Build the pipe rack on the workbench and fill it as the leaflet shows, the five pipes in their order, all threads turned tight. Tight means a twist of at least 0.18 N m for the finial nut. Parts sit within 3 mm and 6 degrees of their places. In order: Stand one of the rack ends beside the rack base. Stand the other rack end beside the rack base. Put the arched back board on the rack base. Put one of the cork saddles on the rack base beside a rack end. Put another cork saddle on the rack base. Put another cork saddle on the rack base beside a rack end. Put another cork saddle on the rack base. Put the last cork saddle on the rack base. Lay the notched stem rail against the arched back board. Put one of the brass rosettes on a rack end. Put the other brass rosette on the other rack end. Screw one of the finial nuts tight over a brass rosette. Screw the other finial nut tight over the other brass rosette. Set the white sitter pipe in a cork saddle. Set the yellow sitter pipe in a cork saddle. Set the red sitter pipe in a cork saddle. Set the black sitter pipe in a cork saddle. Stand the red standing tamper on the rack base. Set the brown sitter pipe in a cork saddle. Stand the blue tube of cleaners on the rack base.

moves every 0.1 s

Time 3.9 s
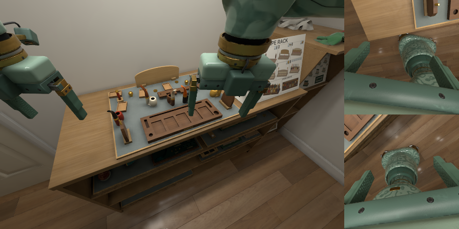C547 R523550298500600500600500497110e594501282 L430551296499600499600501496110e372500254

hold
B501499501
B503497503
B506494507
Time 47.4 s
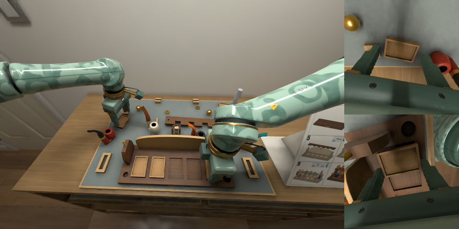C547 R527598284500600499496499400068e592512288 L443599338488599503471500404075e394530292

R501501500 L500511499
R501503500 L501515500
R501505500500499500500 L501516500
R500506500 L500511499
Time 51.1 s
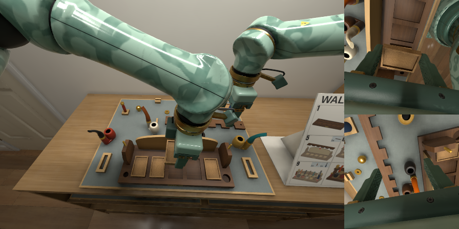C547 R541573318500600499497499400078e600503279 L502580286487599501493500400068e442502297

L504549497500498499500
L500543499500498499500
L500529500
L500513499
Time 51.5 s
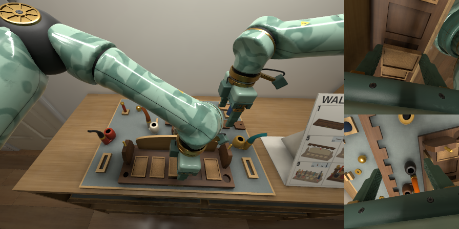C547 R541573318500600499497499400078e600502279 L503597285487599500496500400068e446513301

hold
hold
hold
L500501500
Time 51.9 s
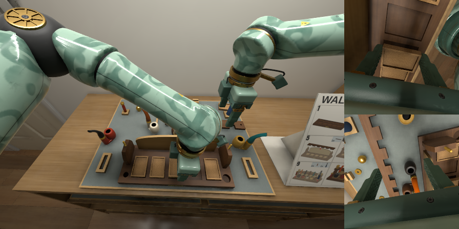C547 R541573318500600499497499400078e600502279 L503599285488599501496500400068e446514301

L500503501500500501500
L500505501
R500499500 L499506501500499500500
L499506500500499500500
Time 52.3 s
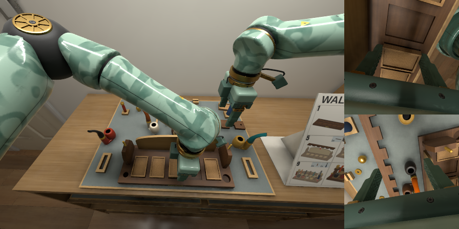C547 R541573318500600499497499400078e600503279 L503601285487599500497500400068e446515301

L499506500
L500505499
L500504499
hold
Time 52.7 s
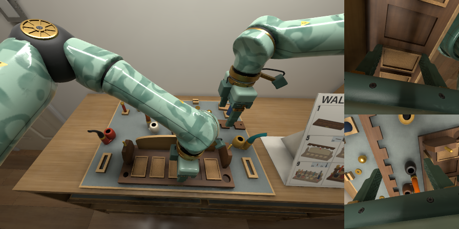C547 R541573318500600499497499400078e600502279 L503604285487599500497500400068e447517301

hold
L500500500500500500510
hold
hold
L500500499
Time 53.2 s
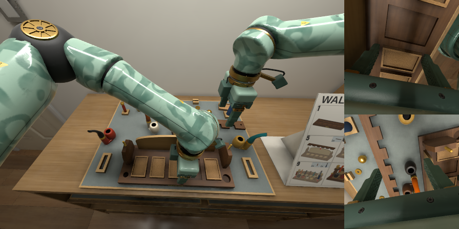C547 R541573318500600499497499400078e600502279 L503604285487599500497500400078e447517301

L500498499
L500491499
L500482499
L500470500
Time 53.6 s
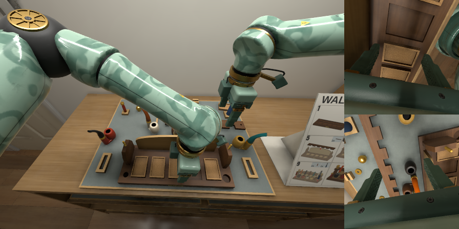C547 R541573318500600499497499400078e600502279 L503600285487599500497500400078e446514301

L500462500
L500462499
L499470499
L500484500
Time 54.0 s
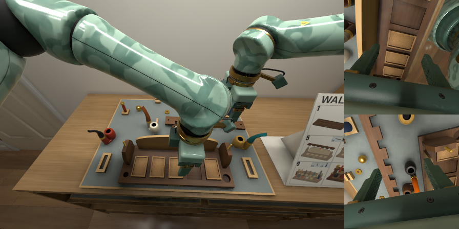C547 R541573318500600499497499400078e600502279 L503585285487599501497500400078e443504298

L500495500
hold
hold
B500499500
B499493500
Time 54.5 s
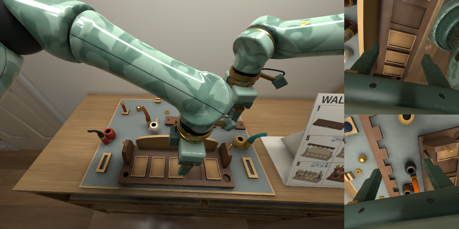C547 R541573318500600499497499400078e600502279 L503583285487599500497500400078e443503297

B496481500
B494470500
B493466500
B494469500
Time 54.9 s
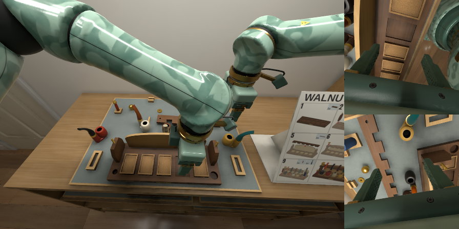C547 R541573318500600500497500400078e599502279 L503583285487599500497500400078e443503298

B495476500
B498489500
hold
hold
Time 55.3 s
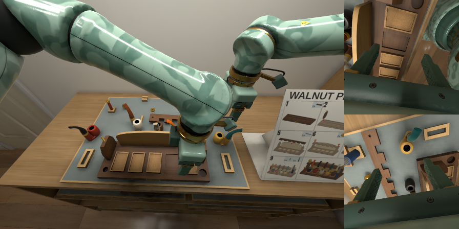C547 R541573318499600500497500400078e600503279 L503583285487599501497500400078e443503297

hold
hold
hold
hold
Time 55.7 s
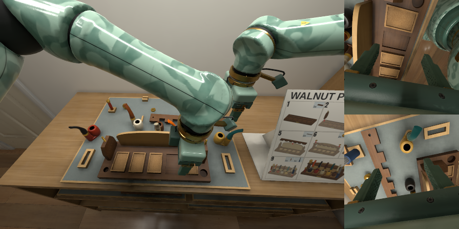C547 R541573318500600499497499400078e600502279 L503583285487599500497500400078e443503297

hold
hold
R500493508500501499475 L493492505
R500486519500501498500 L485483512500500499500
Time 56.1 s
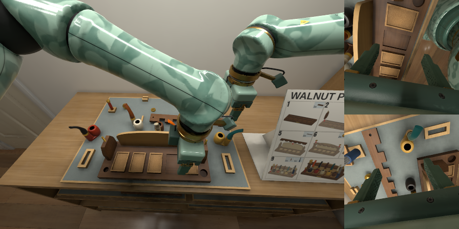C547 R541572319500600499496499400067e598502279 L502582286487599501497500400078e441503297

R499485530500501496500 L477477519500500498500
R499488538500502495500 L473474523500500498500
R499493542500503494500 L470477526500500498500
R500496542500504493500 L468481528500500497500
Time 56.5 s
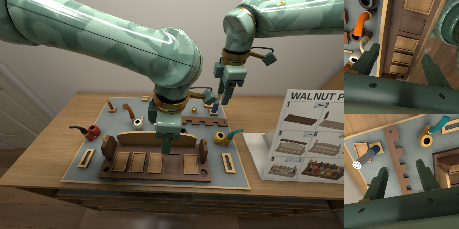C547 R541567335507600499493499400053e587500285 L491572296490600500497500400078e426500295

R500498535500503494500 L466487529500500497500
R500499527500502495500 L465492529500500498500
R501500515 L465497529500500498500
L465501530500500498500
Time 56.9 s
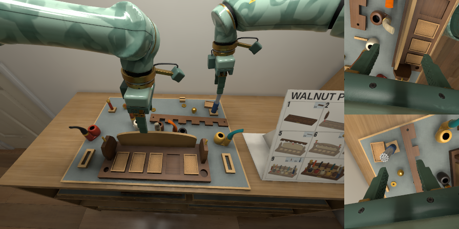C547 R541566347513599497490499401053e575502290 L476568309495600500496499400078e409503292

L465505529500500498500
L466509528501500498500
L473513523
L480513517500500499500
